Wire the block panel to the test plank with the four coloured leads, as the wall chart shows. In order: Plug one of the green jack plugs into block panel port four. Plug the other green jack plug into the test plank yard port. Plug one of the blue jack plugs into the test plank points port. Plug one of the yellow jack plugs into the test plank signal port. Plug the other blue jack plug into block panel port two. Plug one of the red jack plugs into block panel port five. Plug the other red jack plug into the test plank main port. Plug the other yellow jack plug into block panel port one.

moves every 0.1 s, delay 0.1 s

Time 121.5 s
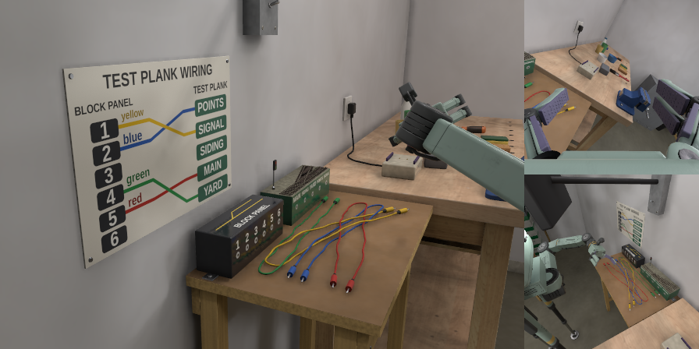C517 R586542504533510594576439479120e609559371

R480469500506489443500e507516495
R476472497506492441500e507517494
R473477495507495439500e506517495
R470482493508497438500e506515496
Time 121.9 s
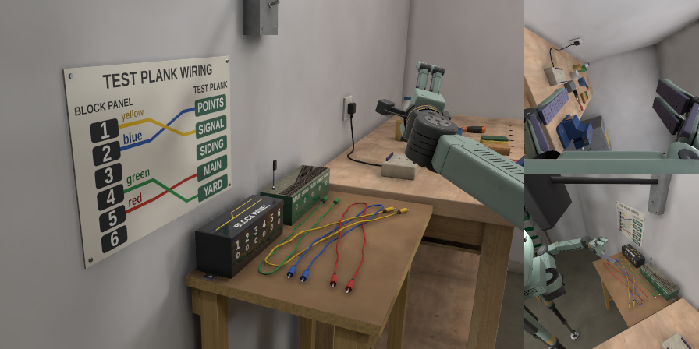C517 R577529503515481597510403480120e612564369

R468489491509498437500e507517496
R468495489509500437500e508516496
R468503488511501436500e508517496
R468509488512502437500e508515497
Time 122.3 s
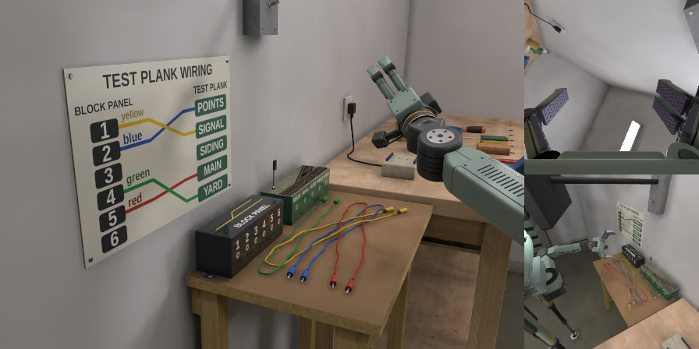C517 R564525500488467594431435468120e615570367

R470516489513503437500e507514498
R472521488515503436500
R474523485516501438500
R475521478517497440500e514512496
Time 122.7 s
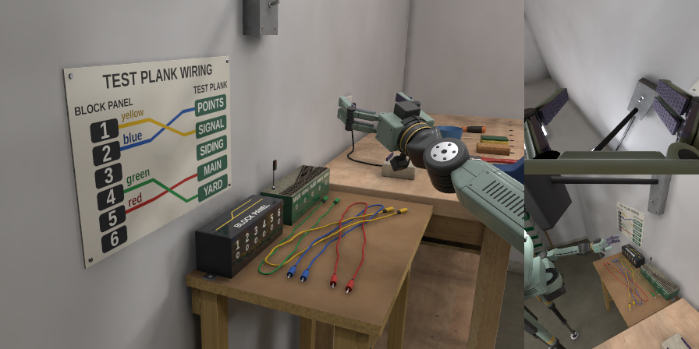C517 R552533495462471588408522467120e618576366

R475515465517492443500e521507494
R477507451515486450500e525505494
R483502446510482461500e524502494
R488504451502481471500e515501496
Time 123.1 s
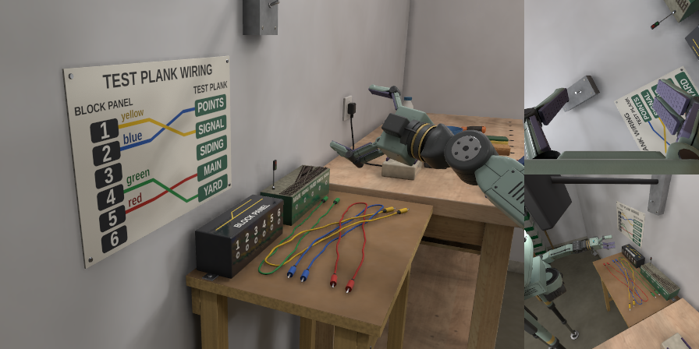C517 R542538479435492576456585471120e626580364

R491513464492483481500e502496500
R492522477481487488500e490494501
R493529487473492493500e478491506
R494530492469496495500e472491507
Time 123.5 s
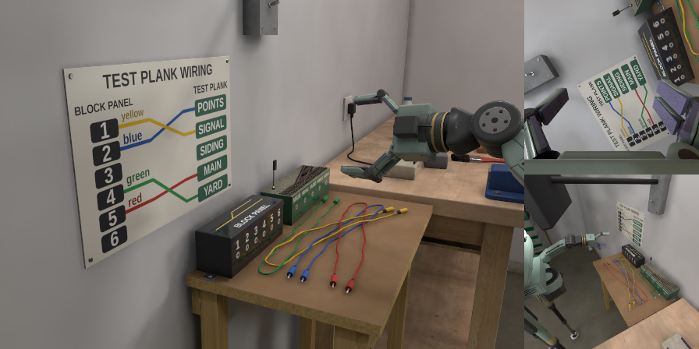C517 R539544465422520559486587452120e628580363

R497530493467498496500e469489510
R500527494467500496500e469488510
R503528498466504493500e465486512
R506529509467509489500
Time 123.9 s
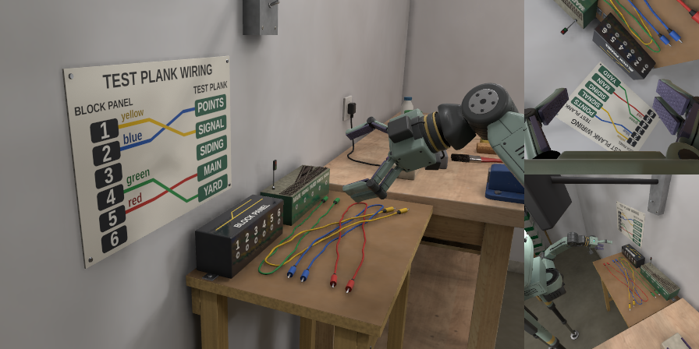C517 R538556462423548541492557418120e617577366

R510528525471514485500e454470523
R513524537478517484500
R516521544483518483500
R518517542485517484500e463467533
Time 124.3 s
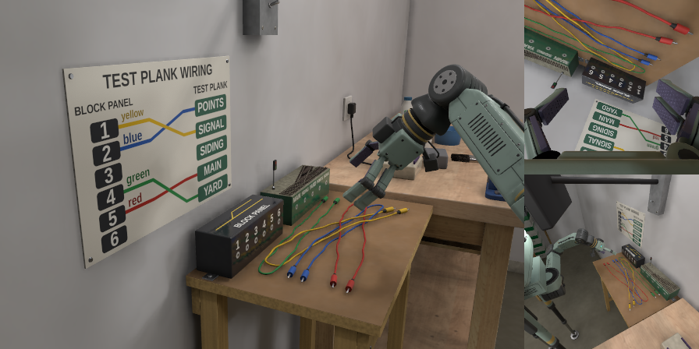C517 R543567473444576532482526405120e600566375

R520513538486516485500e468469533
R521510534487515486500e472471534
R522507531488514488500e476473534
R522505528489513489500e480475533
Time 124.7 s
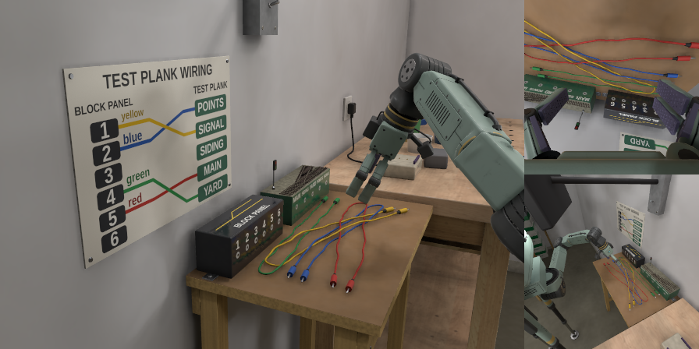C517 R551573488468591525465513407120e586553389

R522502525490513490500e483477532
R521500522490512491500e486479530
R520499519491510492500e488481529
R519498517492509493500e491483526
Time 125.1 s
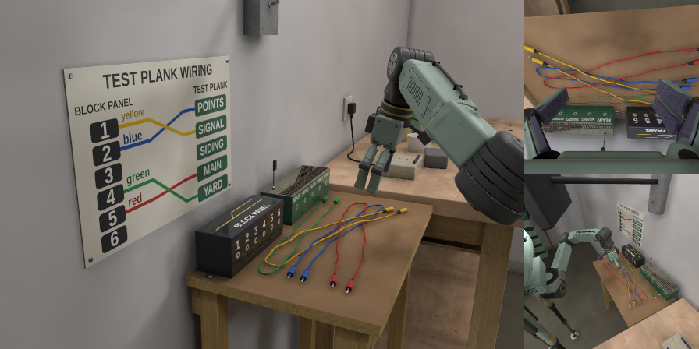C517 R560573498485598515450505414120e578543402

R518497515493508494500e493485524
R516497513494507495500e495486522
R514497511495507495500e496488519
R512497509496506496500e497490516
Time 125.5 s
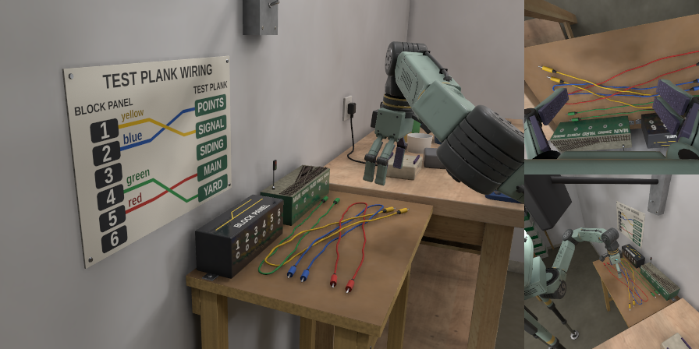C517 R567572505494600506441501419120e575537413

R510497508496504497500e498492514
R508497506497503497500e499493512
R507498505498503498500
R505498503499502499500
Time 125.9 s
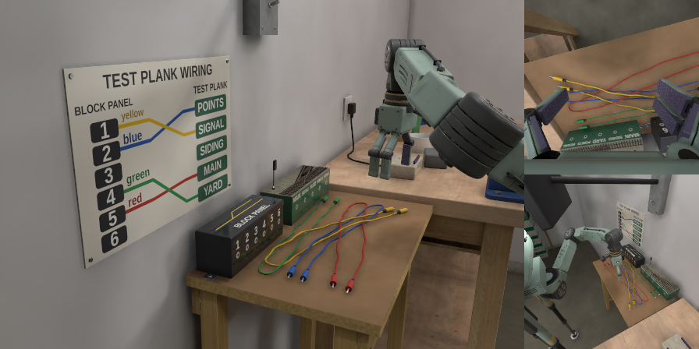C517 R571571508499600501436500423120e574533419

R503499502499501499500
hold
hold
R499501501500501500460
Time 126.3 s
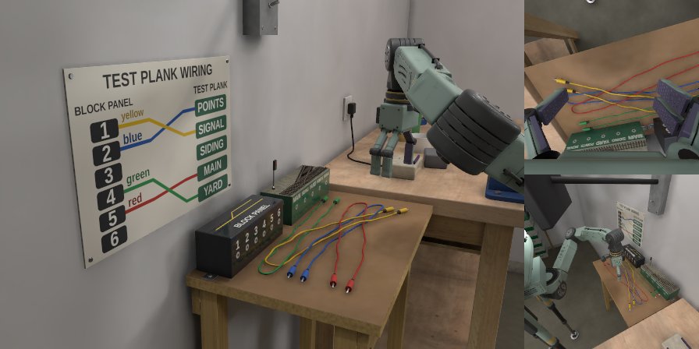C517 R572571508500600500435500424120e574532421

R496503508500506500460
R492507518500513500460
R486512529500520500460
R482515537500525500460e484513536
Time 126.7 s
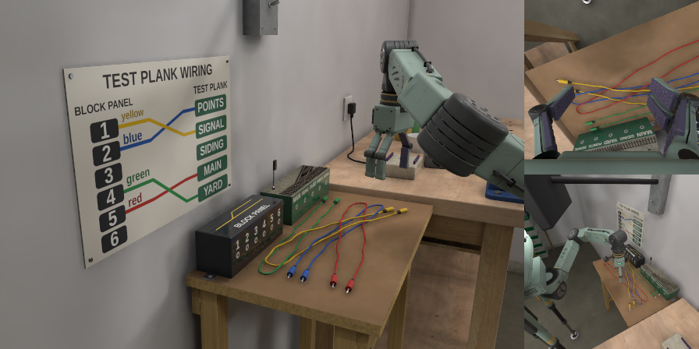C517 R570572513500600500426500433102e571534425

R480517543500530501460e484515542
R479517545501532501460e486516544
R478518547501534501460e488518546
R478518547501533500464e491518547
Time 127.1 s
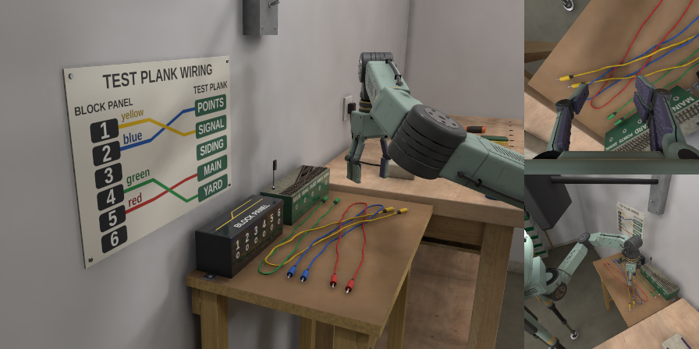C517 R562579531501600499405500469065e565540441

R478518548501533501500e495516546
R479518546501532501500
R481516541501529501500
R484513535501524501500
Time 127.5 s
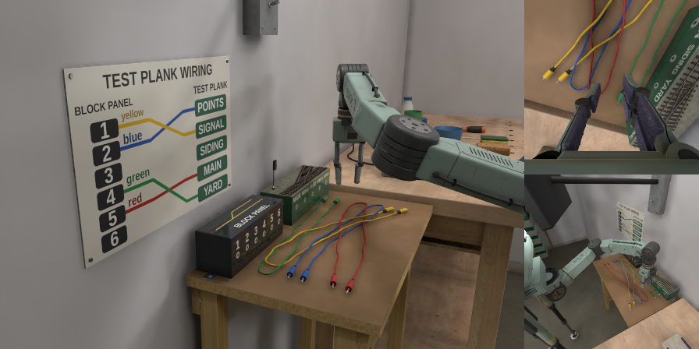C517 R553587550501600499401501515034e562547461

R488509525501518501500
R492506516501512501500
R495503508501506501500
hold
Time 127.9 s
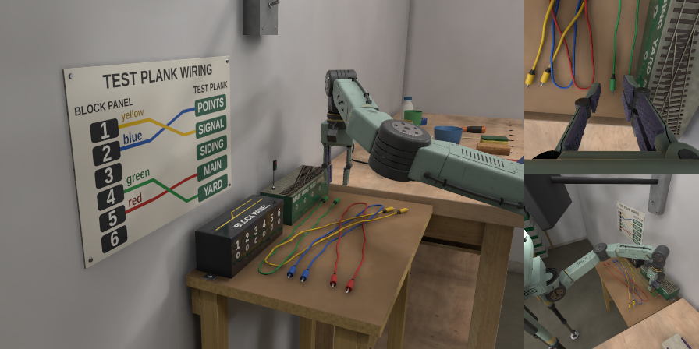C517 R548590559501600500407501538034e563551472

hold
hold
R500512500500501500486
R500524500500502500500e497508495
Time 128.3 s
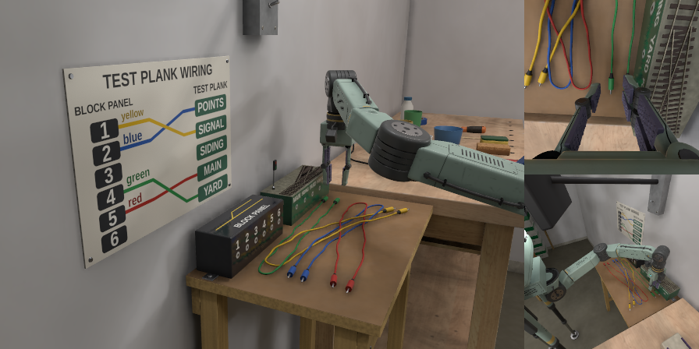C517 R548591559500600500408500538034e563551473

R501529500500502500500
R501525500500502500500
R501520500
R500515500
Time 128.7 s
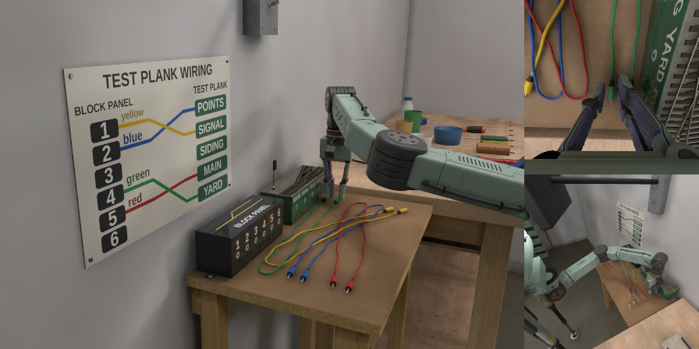C517 R548602559500600500409500541020e562555471

R500507500
hold
hold
R500500500500500500480
hold
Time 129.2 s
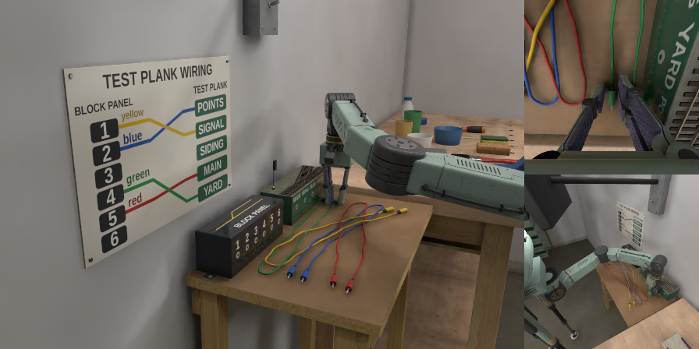C517 R548604559500600500409500541020e561558471

hold
hold
hold
hold
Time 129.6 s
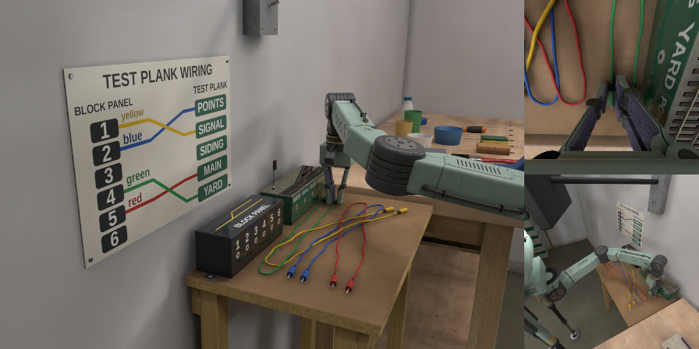C517 R548604559500600500409500541012e561558471

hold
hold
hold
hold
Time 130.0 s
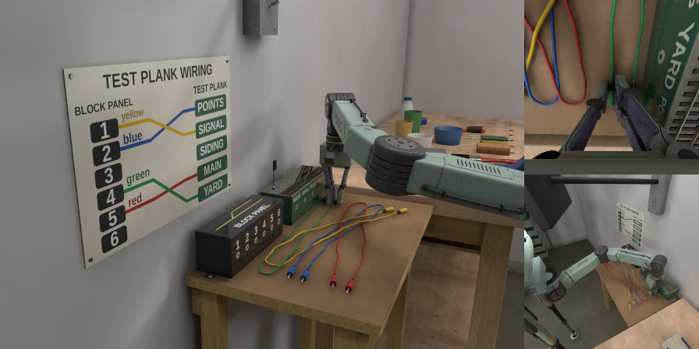C517 R548604559500600500409500541011e561558471

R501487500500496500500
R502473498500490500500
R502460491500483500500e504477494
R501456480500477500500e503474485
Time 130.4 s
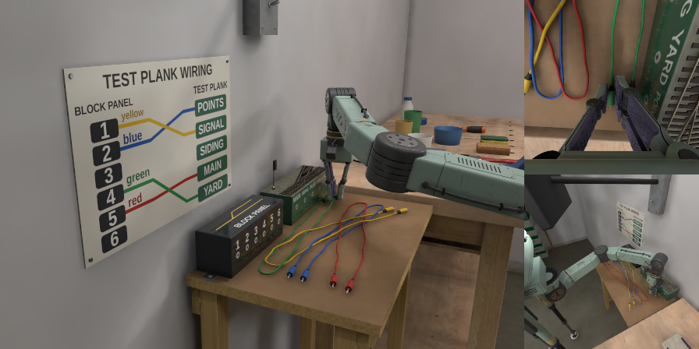C517 R549599559500600500406500535011e562555471

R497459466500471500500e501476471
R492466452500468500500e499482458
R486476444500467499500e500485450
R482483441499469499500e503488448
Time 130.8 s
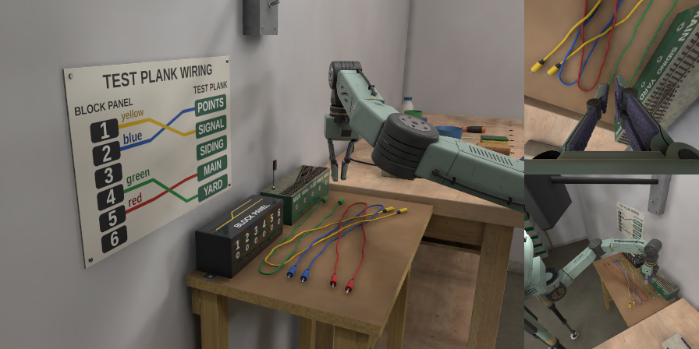C517 R548583546499600501400499497007e562546460

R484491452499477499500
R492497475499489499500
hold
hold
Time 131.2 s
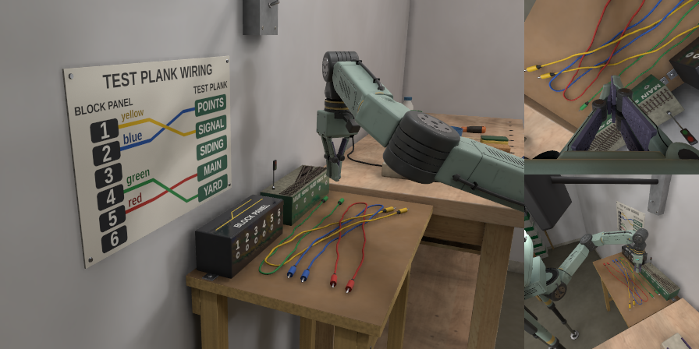C517 R542578527500600500406500465000e563543443

R501502508500507500534
R502503517500514500500
R503506528500523500500
R502507535500528500500
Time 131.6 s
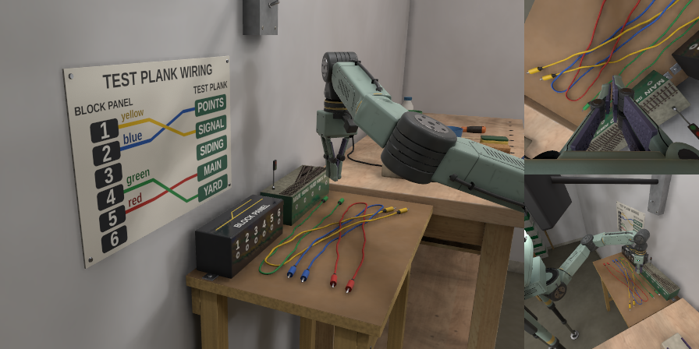C517 R543578531500600500403500474006e563544447

R498508540500530500500e500506540
R495508543500531501500e503504543
R491508541500529501500e505504542
R490506535501524500500e506504538
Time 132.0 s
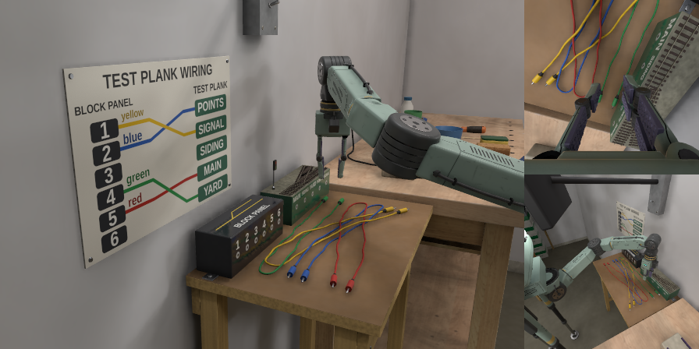C517 R542582547500600500401500516034e563546463

R491505526501518500500
R494503518501512501500
R497501509500506501500
hold
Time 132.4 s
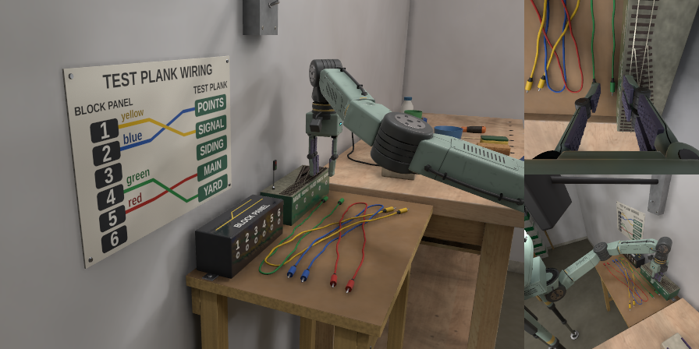C517 R539584558501600500409501542034e565548476

hold
hold
R516501499501498501486
R531504498501497501500
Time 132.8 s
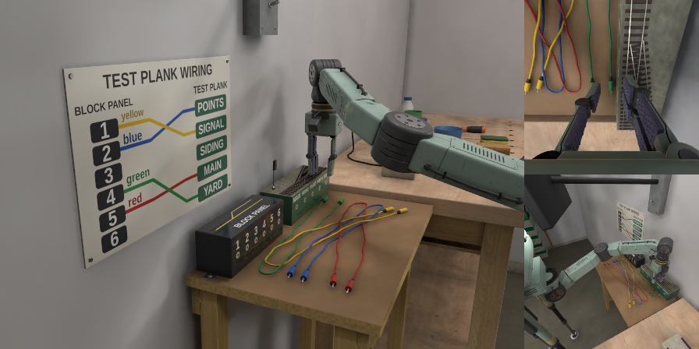C517 R538584559500600499410501544034e565548477

R533516497500497500500
R523529498e494512489
R512540499500498499500e493518491
R504540499e494518493
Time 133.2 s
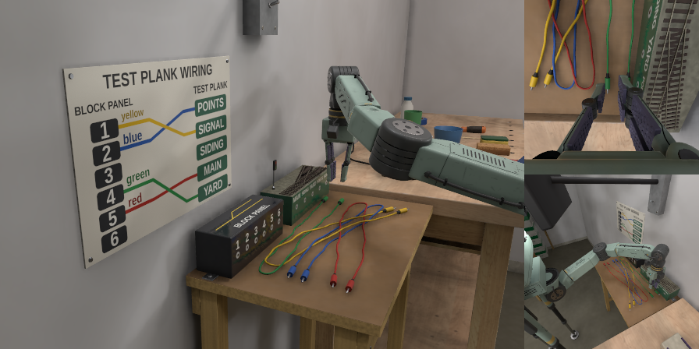C517 R550590558499600500409499541020e563551472

R500533500
R500523500
R500512500
hold
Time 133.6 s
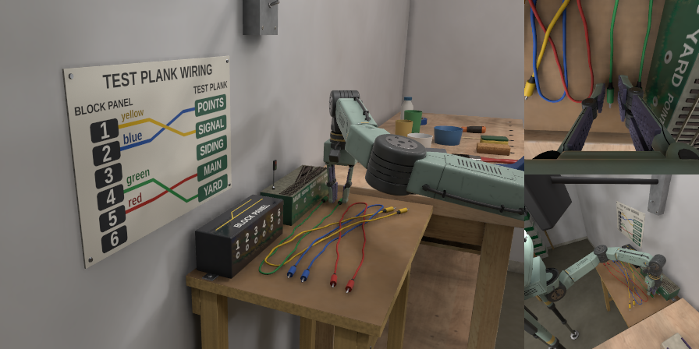C517 R551604558500600500408500539020e561558470

hold
R500500500500500500480
hold
hold
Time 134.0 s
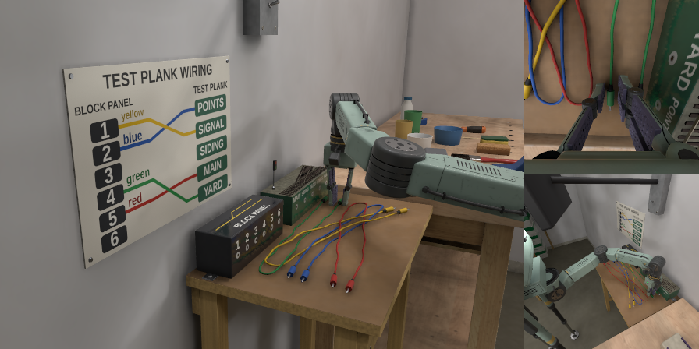C517 R551605558500600500408500539019e561558469

hold
hold
hold
hold
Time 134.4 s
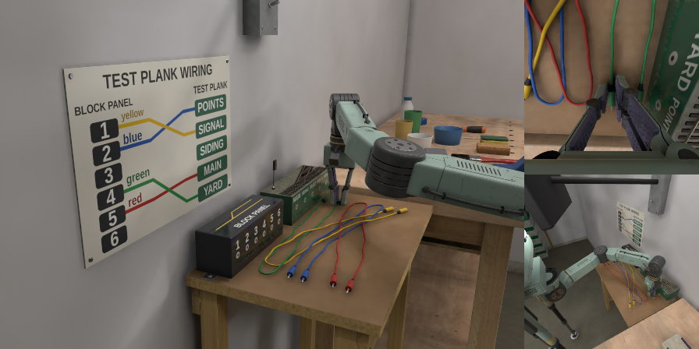C517 R551605558500600500408500539011e561558469

hold
hold
hold
R500487500500496500500
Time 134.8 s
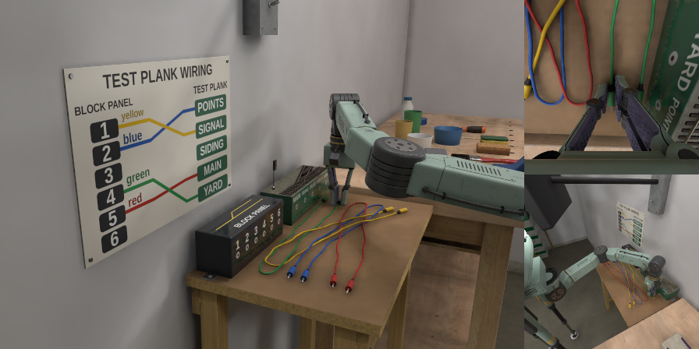C517 R551605558500600500408500539011e561558469

R500473499500490500500
R499459492500483500500e504477497
R496454483500476500500e504473489
R492458467500471500500e502475474
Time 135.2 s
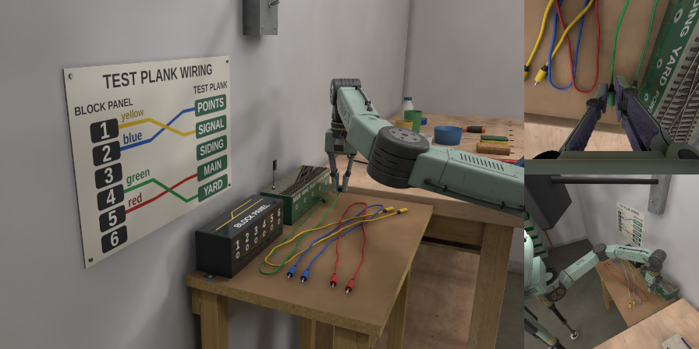C517 R550593556500600500403499523011e562554469

R489467454500468499500e500481461
R484476444500468499500e500486451
R480482440499469499500e502489449
R477491439499472499500e504494449
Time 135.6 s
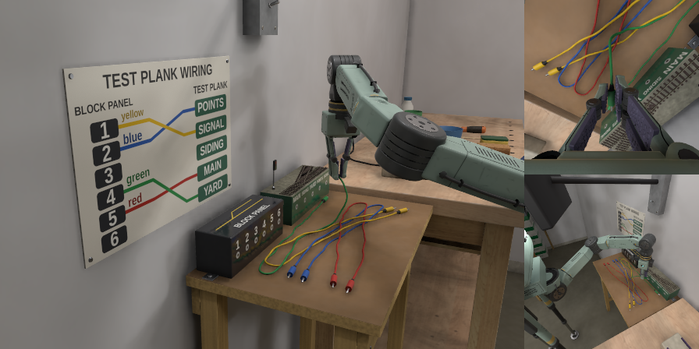C517 R545580537500600501402500478011e562545454

R474498440499474500500e506498449
R472504439499476500500e507502451
R471505440499478500500e509504454
R471507441500479500500e510505458
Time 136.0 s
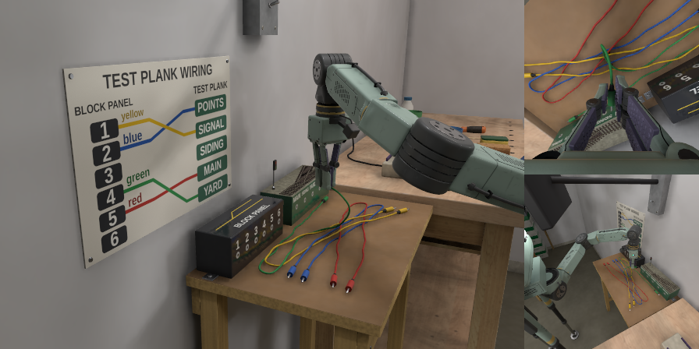C517 R535579512500600500417500445011e565544433

R470508442500478500500e511505461
R469512447500477500500e510506468
R467517452499476500500e508506476
R469524464499477500500
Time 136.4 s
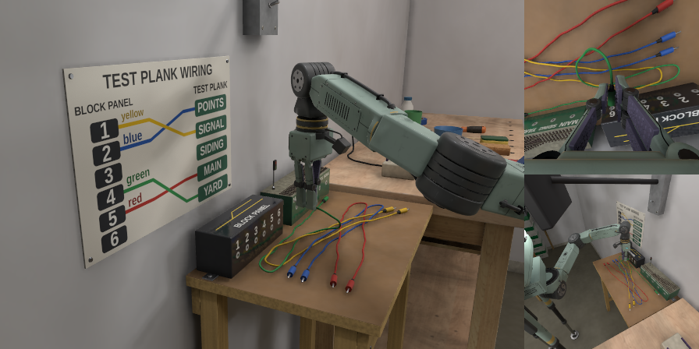C517 R522583489500600501439500421011e569546417

R474527479499482500500
R482527493500489501500
R489524500
R495514502
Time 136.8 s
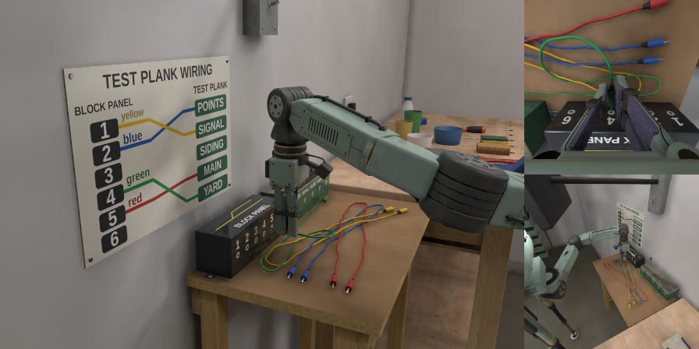C517 R513594481500600500458500409011e569551413

hold
hold
hold
hold
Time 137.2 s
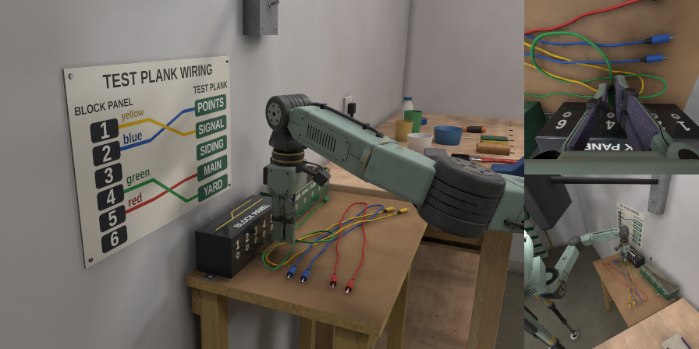C517 R512596481499600500458500409011e569553413

R498499502499500499500
R495499503
R494500504
R494500503
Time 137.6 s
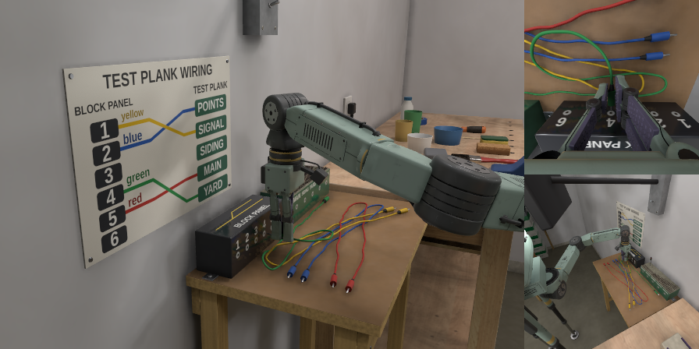C517 R510596482501600499458500409011e568553415

R494500503
R493500503
R492500504e499496506
R492500504501499501500e499496505
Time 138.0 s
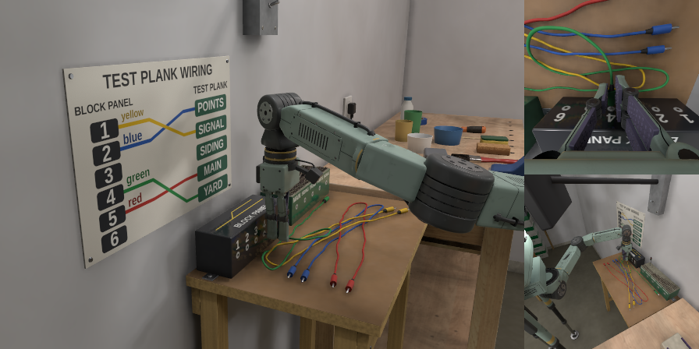C517 R508596483501600499458500409011e567553417

Re500499501
R496500502501500502500
hold
hold
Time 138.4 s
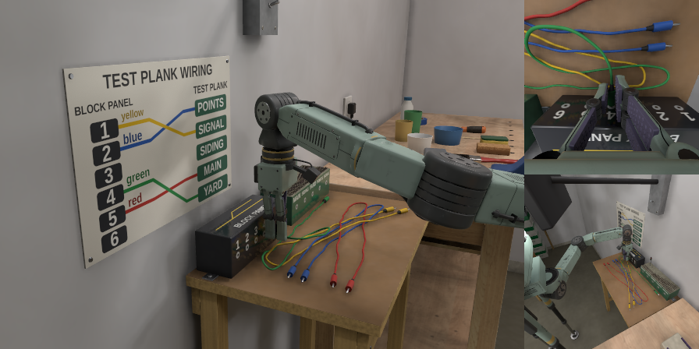C517 R508596483501600499458500409011e566552418

R492501504
R489501505502499503500
R489501505
R493501503501500503500
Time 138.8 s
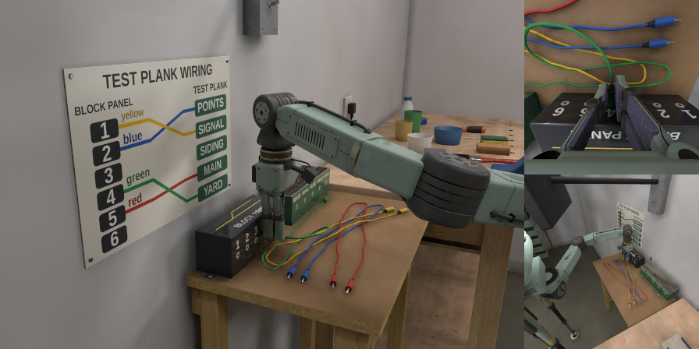C517 R507596484501600500458500409011e566553419

R497500501501500502500
R501500499500500501500
R502499499
hold
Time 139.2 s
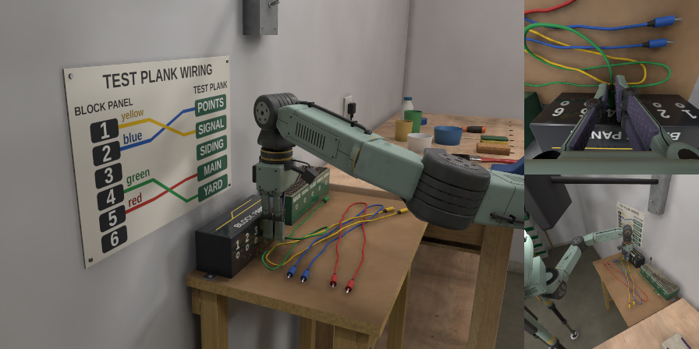C517 R507596484500600500458500409011e566553419

hold
R501499499500500499511
hold
hold
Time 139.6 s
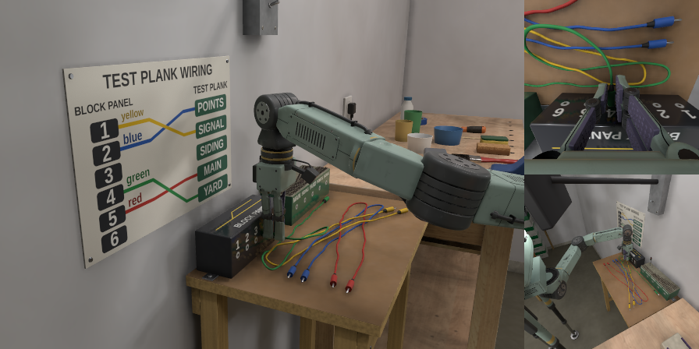C517 R507596484501600500458500409015e566553419

hold
R502494501500501500500
R505483502500503500500
R511478508499510501500
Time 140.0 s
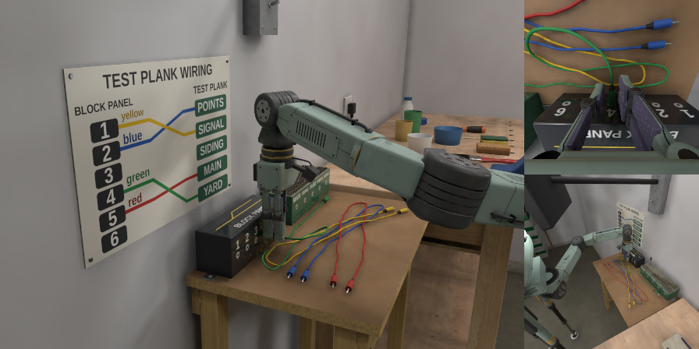C517 R507594484501600500457500410022e566552419

R518483517498519501500e501489506
R522490525498526502500e499491509
R524492529498530502500e499494509
R523493529498531502500e497496512
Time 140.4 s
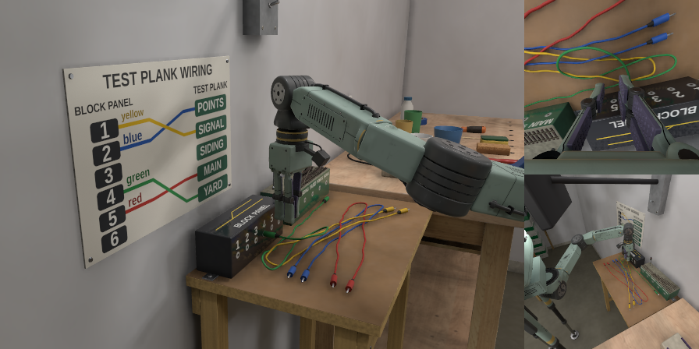C517 R515588492498600497433497426022e567548421

R522495530498531502500e497496513
R520497531498531502500
R519498532499531503500
R517500533500531503500
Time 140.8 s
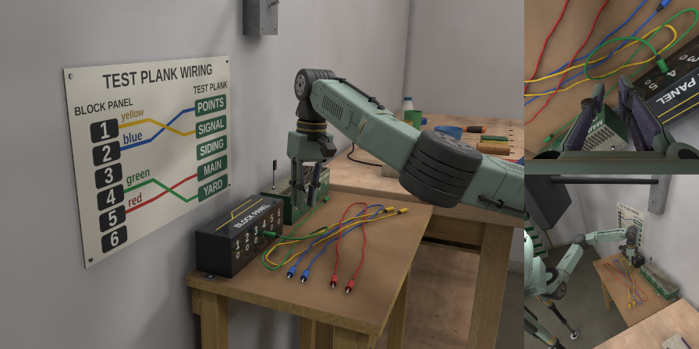C517 R524586504493600496408492462022e565547426

R515502535500531503500
R512505536500531503500e495503519
R510506536500530503500e495503521
R509506534501529503500e495505519
